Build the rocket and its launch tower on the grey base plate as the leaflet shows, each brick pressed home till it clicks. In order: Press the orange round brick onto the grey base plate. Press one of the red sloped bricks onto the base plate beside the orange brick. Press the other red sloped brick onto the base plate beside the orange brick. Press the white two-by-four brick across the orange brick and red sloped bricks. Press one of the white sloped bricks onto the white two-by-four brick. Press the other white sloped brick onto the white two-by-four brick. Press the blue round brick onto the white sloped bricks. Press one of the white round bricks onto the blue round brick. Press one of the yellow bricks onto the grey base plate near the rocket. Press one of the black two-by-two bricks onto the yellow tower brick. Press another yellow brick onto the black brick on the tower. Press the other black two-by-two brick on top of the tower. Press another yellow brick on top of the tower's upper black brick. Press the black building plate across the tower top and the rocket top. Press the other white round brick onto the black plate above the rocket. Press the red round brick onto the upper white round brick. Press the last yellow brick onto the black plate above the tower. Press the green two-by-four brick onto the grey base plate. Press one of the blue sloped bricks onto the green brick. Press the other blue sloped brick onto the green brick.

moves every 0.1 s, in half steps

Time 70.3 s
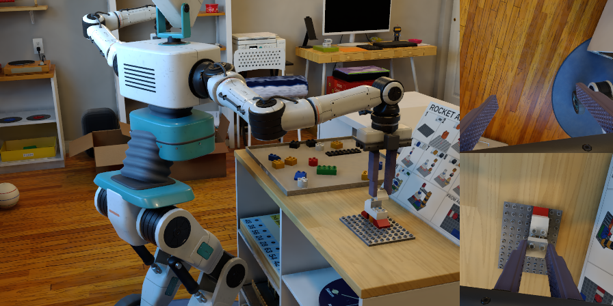C519 R590640572500600500597500526031e517585558 L429606824500600500566500425128e369549780

hold
hold
hold
R501514498
R501526498
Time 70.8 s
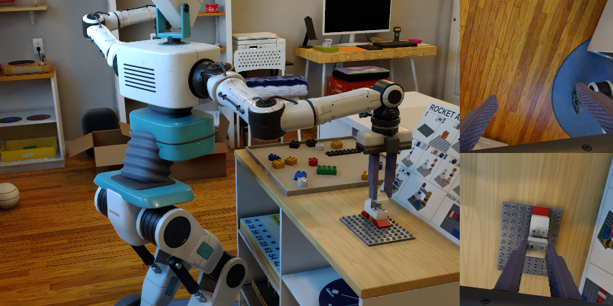C519 R590643572500600501597500525031e517585557 L429606824500600500566500425128e369549780

R500528500
R499524502
R500516503
R499510502
R500508500
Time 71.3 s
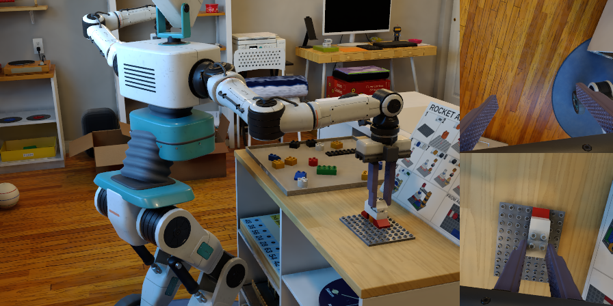C519 R590648572500600501597500525031e516585557 L429606824500600500566500425128e369549780

R500508500
R500510500
R500518500
R500522500
R500520500
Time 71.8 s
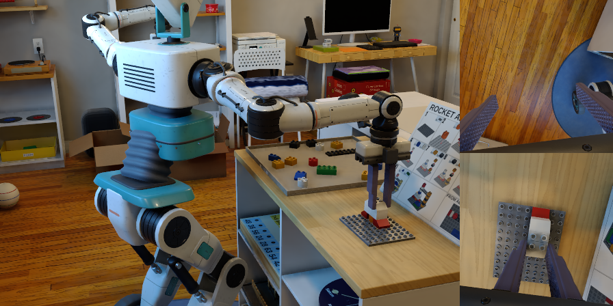C519 R590649572500600500597500525031e516585557 L429606825500600500566500425128e369549780

hold
hold
R500512500
R500504500500500500519e497508500
R500502500
hold
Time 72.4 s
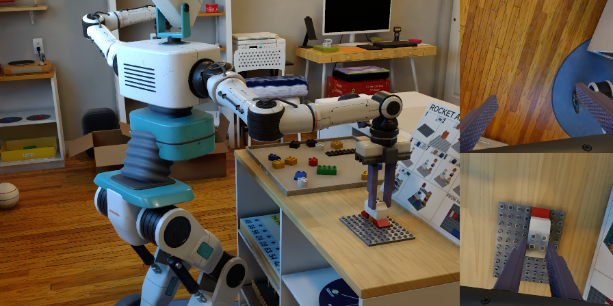C519 R590649572500600500597500525042e516585557 L429606824500600500566500425128e369549780

hold
hold
hold
R500496500
R500484500
R500468500
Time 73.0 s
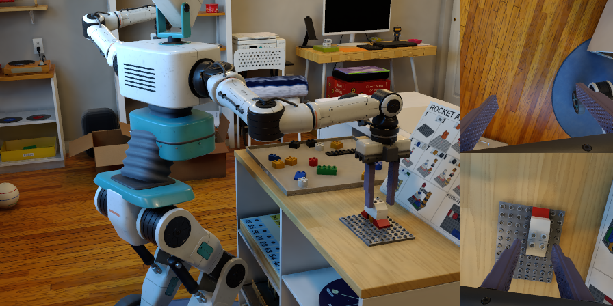C519 R590648572500600500597500525050e516585557 L429606824500600500566500425128e369549780

R501450508500498500500
R500440523500496500500
R500450556499492502500e526498509
R502466590499488502500
R504484614500484500500
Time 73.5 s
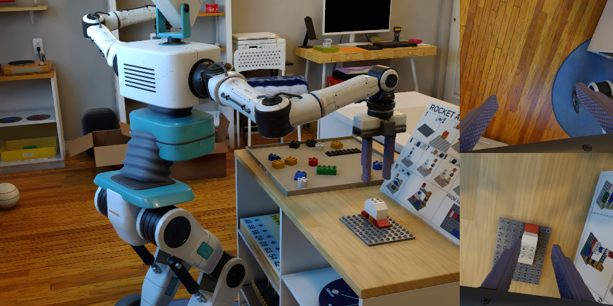C519 R590635587500600500595500532050e521584559 L429606824500600500566500425128e369549780

R502498625500482500500
R502506630502480501500
R503508631502480501500
R506508630502478501500
R513508631502478501500
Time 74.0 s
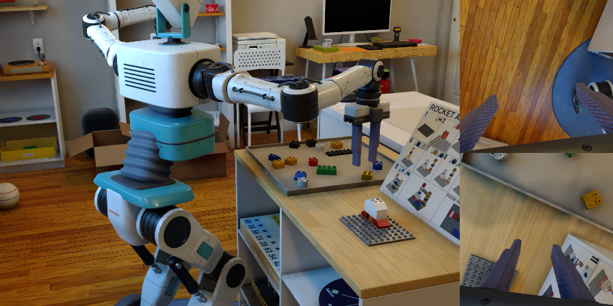C519 R591636623500600500586500550050e537578568 L429606824500600500566500425128e369549780

R522508630501478498500
R530510626501478498500
R540510622500478500500e572474593
R554512617502478501500e568476602
R567510609503480500500e557480607
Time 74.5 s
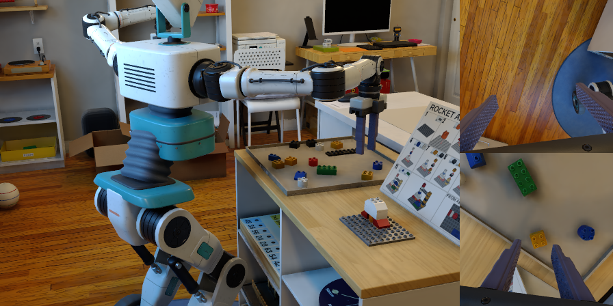C519 R602639656499600499574501567050e558571592 L429606824500600500566500425128e369549780

R575516600501482498500e548492612
R571522585502486497500e535498602
R557530567501488498500
R540530540501492498500
R521530519501496498500
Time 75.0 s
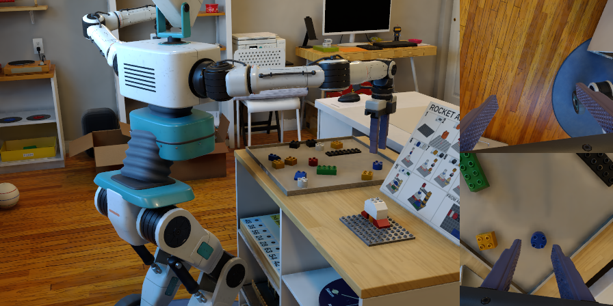C519 R616646675499600500566501575050e566571619 L429606824500600500566500425128e369549780

R509518504
R503506500
hold
hold
hold
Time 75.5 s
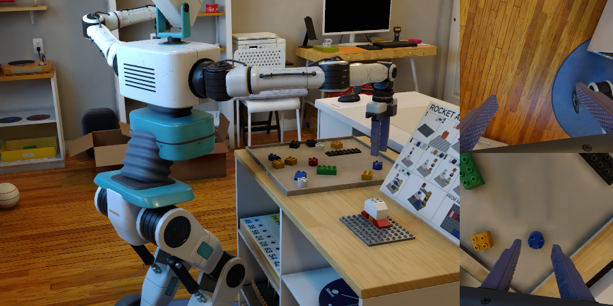C519 R617647675500600500566500575050e567572620 L429606824500600500566500425128e369549780

R500516500
R497532500
R497542500
R498542499
R500534500
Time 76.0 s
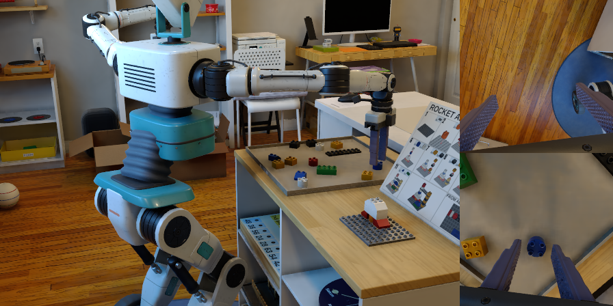C519 R616656675499600500566500575050e567575620 L429606824500600500566500425128e369549780

R500524500
R502512501
hold
hold
R498500499501500498460
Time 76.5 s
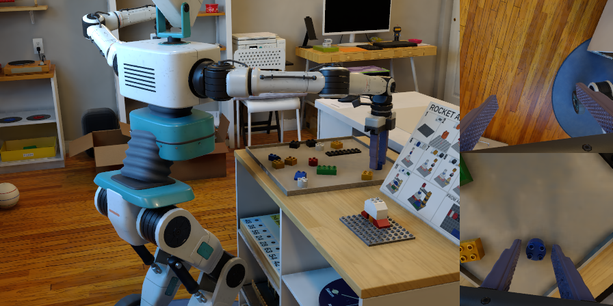C519 R617659675500600500566500575050e567577621 L429606824500600500566500425128e369549780

R498500499501500498460
R500500500500500500460
R502500501
R500500500500500500460
hold
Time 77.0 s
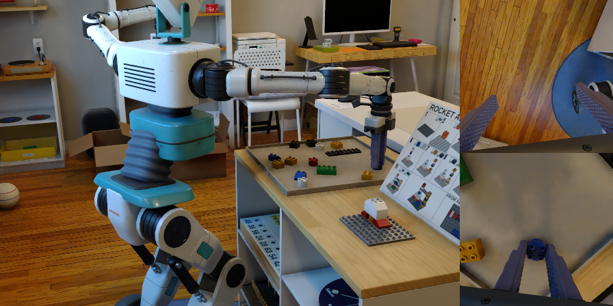C519 R616659675500600500566500575030e567577620 L429606824500600500566500425128e369549780

hold
hold
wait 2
R500484500
R500466500
R495448496
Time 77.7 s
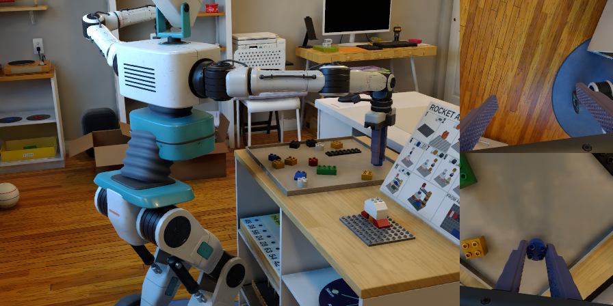C519 R616654675500600500566499575030e567575620 L429606824500600500566500425128e369549780

R488436486500504500500
R466440462499508502500
R443452436499512502500
R428468417499516502500
R422480405499518502500
